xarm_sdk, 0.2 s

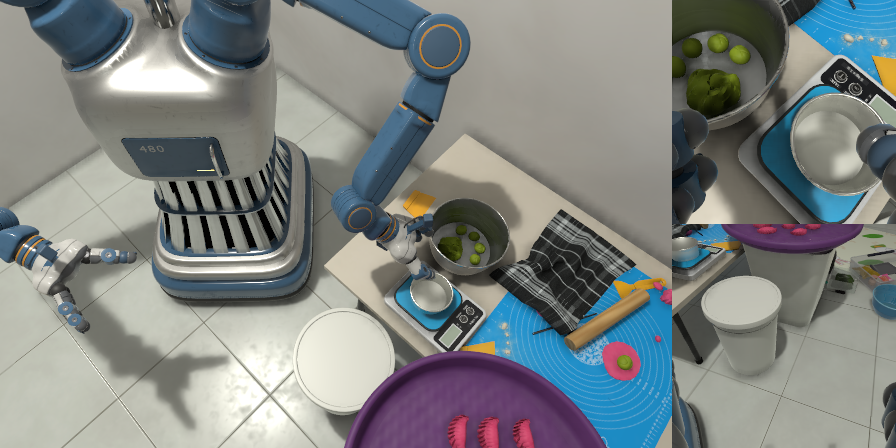R 431 -116 246, 39 84 -37, 90 -43 -4, 115, tips 0 -72 116, 15 70 117, -15 70 117. L 321 500 148, 9 71 -70, 99 1 14, 78, tips 0 51 116, 16 -49 117, -15 -50 117. Camera 736 309 1022, -49 0 -87, 2 100 0
right.set_servo_cartesian([430.6, -115.8, 245.7, -174.2, -68.4, 59.0])
right.set_gripper_position(850)
right.move_thumb(0.0, -71.6, 115.8)
right.move_index(15.3, 70.4, 117.4)
right.move_middle(-15.3, 70.4, 117.4)
left.set_servo_cartesian([321.2, 499.9, 147.5, 169.0, -44.3, 98.3])
left.set_gripper_position(579)
left.move_thumb(0.0, 51.0, 116.0)
left.move_index(15.7, -49.0, 117.1)
left.move_middle(-14.8, -50.4, 117.4)

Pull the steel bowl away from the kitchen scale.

right.set_servo_cartesian([430.4, -115.9, 245.6, -174.2, -68.4, 59.0])
left.set_servo_cartesian([275.1, 520.6, 154.8, 162.7, -38.9, 106.8])
left.set_gripper_position(414)
left.move_thumb(0.0, 38.9, 116.0)
left.move_index(15.7, -36.5, 117.1)
left.move_middle(-14.8, -38.3, 117.3)
